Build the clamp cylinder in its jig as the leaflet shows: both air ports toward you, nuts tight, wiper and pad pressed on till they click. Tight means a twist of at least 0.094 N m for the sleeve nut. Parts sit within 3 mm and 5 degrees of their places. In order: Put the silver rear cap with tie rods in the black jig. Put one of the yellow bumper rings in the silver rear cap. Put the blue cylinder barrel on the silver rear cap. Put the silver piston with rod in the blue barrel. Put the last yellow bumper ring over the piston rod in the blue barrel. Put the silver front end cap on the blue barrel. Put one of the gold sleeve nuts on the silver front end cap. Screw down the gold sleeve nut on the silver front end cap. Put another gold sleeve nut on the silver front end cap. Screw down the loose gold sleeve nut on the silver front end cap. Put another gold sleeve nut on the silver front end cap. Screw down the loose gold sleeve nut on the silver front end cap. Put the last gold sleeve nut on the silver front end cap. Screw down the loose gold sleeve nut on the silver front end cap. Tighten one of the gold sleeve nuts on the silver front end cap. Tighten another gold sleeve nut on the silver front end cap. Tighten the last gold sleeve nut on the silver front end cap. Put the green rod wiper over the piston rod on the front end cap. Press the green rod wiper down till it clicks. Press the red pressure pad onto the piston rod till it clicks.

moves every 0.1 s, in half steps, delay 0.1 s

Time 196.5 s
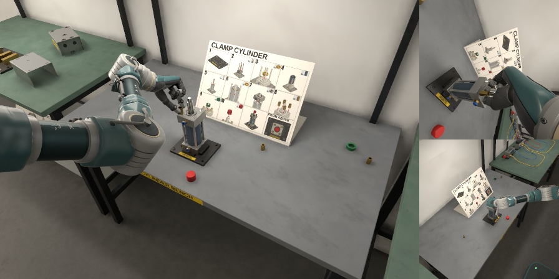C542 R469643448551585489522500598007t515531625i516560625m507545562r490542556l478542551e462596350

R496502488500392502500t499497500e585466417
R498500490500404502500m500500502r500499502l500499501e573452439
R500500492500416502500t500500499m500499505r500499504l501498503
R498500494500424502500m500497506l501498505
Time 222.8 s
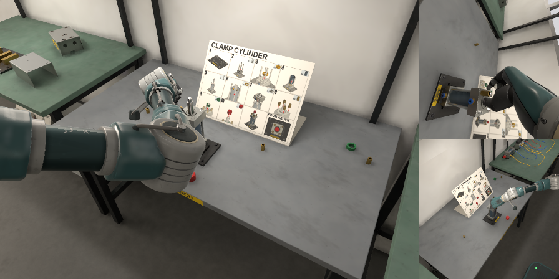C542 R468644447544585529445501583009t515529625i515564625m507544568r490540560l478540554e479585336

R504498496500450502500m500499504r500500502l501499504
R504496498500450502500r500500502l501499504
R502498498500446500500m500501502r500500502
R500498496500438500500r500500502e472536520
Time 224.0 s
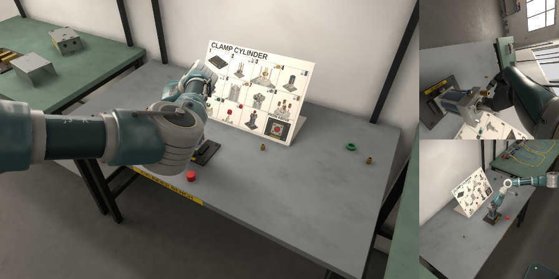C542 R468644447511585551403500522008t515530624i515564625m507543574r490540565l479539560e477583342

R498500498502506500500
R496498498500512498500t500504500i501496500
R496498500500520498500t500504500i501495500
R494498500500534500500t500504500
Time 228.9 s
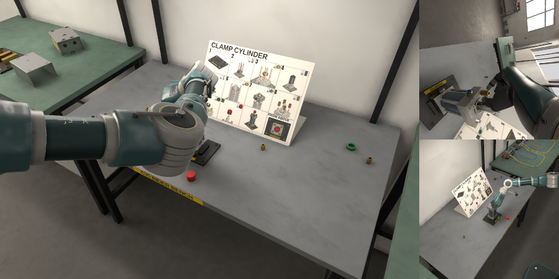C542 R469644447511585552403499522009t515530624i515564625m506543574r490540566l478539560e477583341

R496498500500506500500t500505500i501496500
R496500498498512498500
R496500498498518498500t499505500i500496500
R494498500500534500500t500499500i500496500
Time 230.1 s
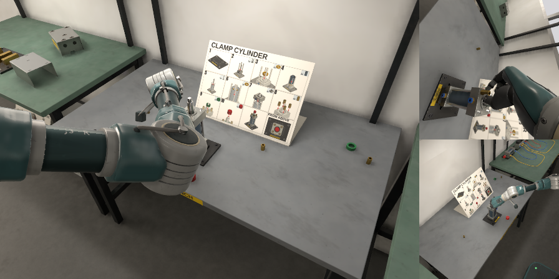C542 R468644447545586525453500588001t515535624i516558625m506544570r490540562l479540556e476590336

R494496508500594498500m500500497r500500497l500500498
R496496510500604498500
R498498510500610498500m500500497r500501497l500501498e411522591
R500498508500612498500e410494607
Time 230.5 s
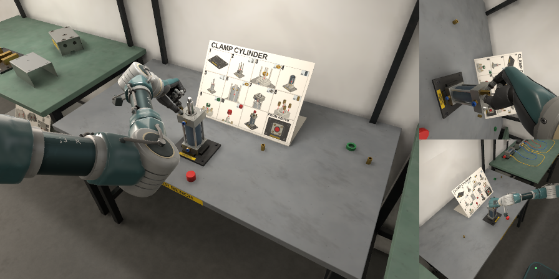C542 R468645448550586490519500598001t515535624i516558625m506544566r490540559l478540553e460599348

R504496508500608498500t502513496i502490496m500500497l500501498e408472613
R504496506498602500500e404454612
R500496502498576500500m500501498r500501499l500501499
R498496498498538498500
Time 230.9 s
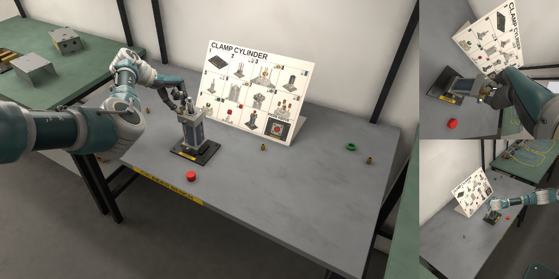C542 R469645448534586463573501569002t515534624i516557625m507544564r490541557l478541552e447594364

hold
Ri501491497r500501499
Rt502511497i501493498
R496498498500498500500t501507498i500496499
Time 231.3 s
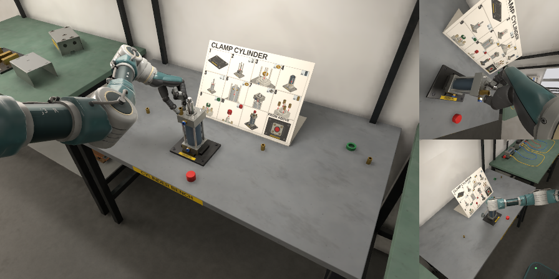C542 R469645448531586460579500562002t515534624i516558625m507545563r490542556l478542551e442592369

R496498498500486500500t500502500i500499500
R496498496500468500500t500499500i500500499r500499501e536514471
R496498494500444500500t500499500i500501500
R494500492498424500500t500498500i500502500
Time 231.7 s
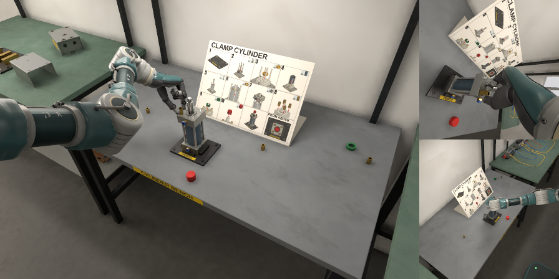C542 R468644448537586465569500572004t515533625i516559625m507545563r490542556l478542551e445593366

R494502490498406500500t500498500i500503500
R494502488500396500500t500498500e594502404
R496502488500392500500e596482406
R496502488500394502500m500500502r500500502l500499501e587462421
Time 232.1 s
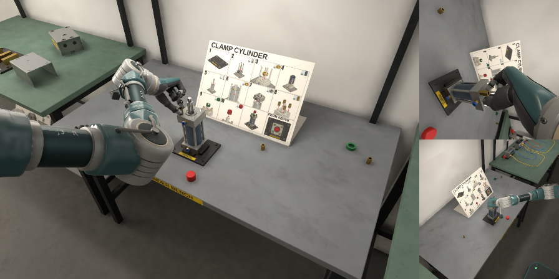C542 R468644447552585495511500599008t515530625i516561625m507545563r490541557l478542551e462597349

R498500492500404502500i500501500m500497504r500500504l501498505
R498500492500416502500i499502500m500500505r500499503l500499503
R500500494500426502500m500500504r500499506l501498503
R502498494500436502500m500502505l501498503
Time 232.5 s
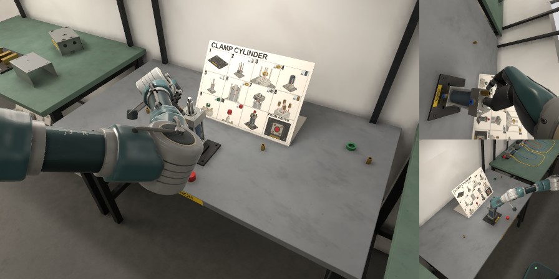C542 R468645447544585529444500583009t515530625i515564625m507544568r490540561l478540555e479585336

R504496496500446502500m500500506r500500504
R504498496500450502500m500499504
R504498498500450502500m499499503r500500501l500500501
R502498498500444500500l500500501
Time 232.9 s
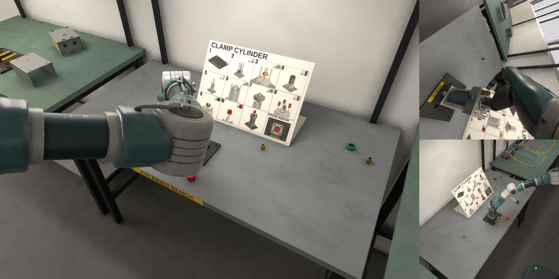C542 R468645447532585542420500561009t515530625i515564625m507543573r490540565l479538558e482578337

R500498498500438500500m500500501e470538522
R498498498502440502500l500501501
R496498498502460502500
hold
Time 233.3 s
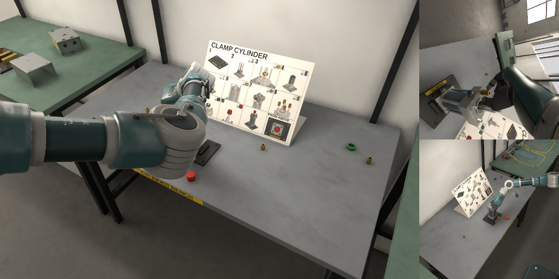C542 R469644447513585551403499525009t515530625i515564625m506543574r490540566l479539559e478583340

hold
hold
hold
hold
Rt500505499i500498500
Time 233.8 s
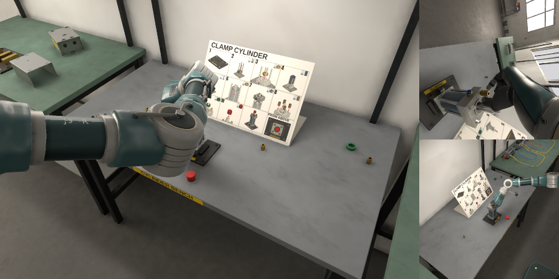C542 R468644447511585552403499522009t515530625i515564625m507543574r490540566l479539559e477583341

R498498498500502500500t499507499i500496500
R498498498500504500500
Rt500499500i501496500
R494498500500506498500i500496500
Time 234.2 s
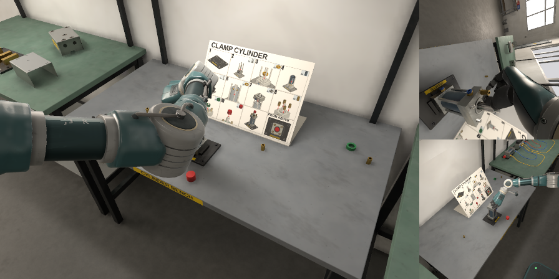C542 R469644447512585552403499524003t515534624i515561625m507543574r490540566l479539559e477583341

R494498500500512498500t501500500i500499500
R496500500498530500500t500506499i500497499m500500499
R496500500498548500500t501511497i501493497m500500497r500500498l500500498
R494500500500558500500t501512496i502490496r500500497
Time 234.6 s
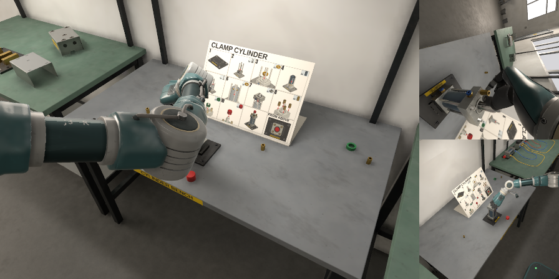C542 R469644447519585548407500537002t515534624i516559625m507543574r490540566l479539559e478583339

R492498500502558500500t502510497m500500497l501500497
R490498500502554500500i502489496m500500497r500500497
R490498502500552500500m500500497r500500497l501501498
R490498502500552500500m500500497l500500498
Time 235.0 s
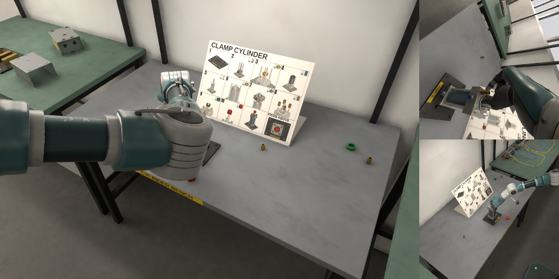C542 R469644447536585538428500570001t515535624i516559625m507544570r491540562l479539556e482580336

R490500504500564500500i501490497m500500497r500500497l500500498
R492498506500576500500
R492498506500588500500t502511497m500500497r499501497l500501498
R494498508500600500500
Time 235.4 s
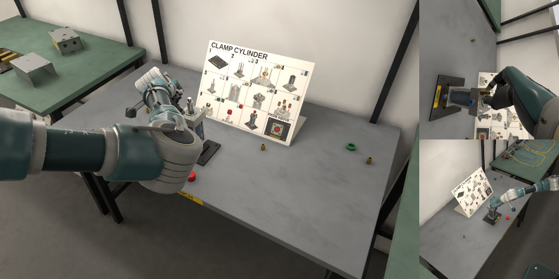C542 R469644447549586514474499596001t515535624i516558625m507544566r490540558l479540553e473591339

R496498510500610498500
R500498510500614498500m500501498r500501499l500501499
R502498508498612498500
R502498506498608500500
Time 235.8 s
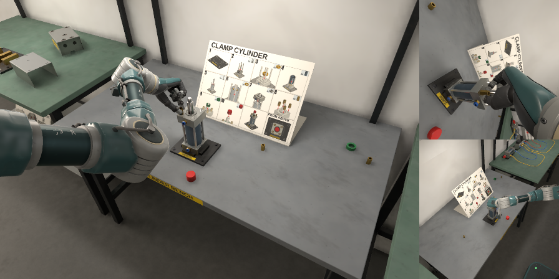C542 R469645448545586477547500588002t514534625i516557625m507545563r490541557l478541552e454597356

R500498504498590500500t503513496i501493497r500501499e414450603
R498498500498554498500
hold
hold
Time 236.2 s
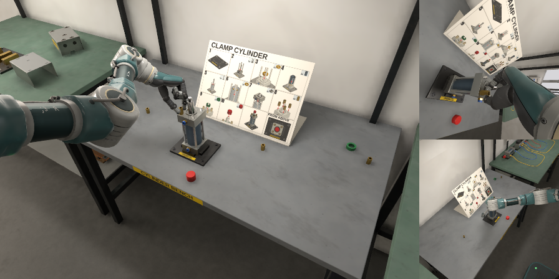C542 R469645448532586460579500562002t514534625i516557624m507545563r490542556l478542551e442591369

hold
R494498496500486502500t503511496i501493498r500501500
R494498496500470502500t501505498i500497499
R494500494498446500500t500499500i500500499r500499500
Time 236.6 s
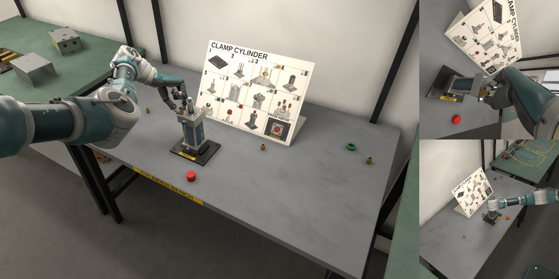C542 R469645448535586463573500569002t515534624i516558625m507545563r490543556l478542551e446593366

R492500494498426500500i500501500r500499500
R492500490498408500500t500499500i500502500e589514409
R494500488500396500500t500499500i500503500e598498404
R496502486498392500500t499499500e596480406
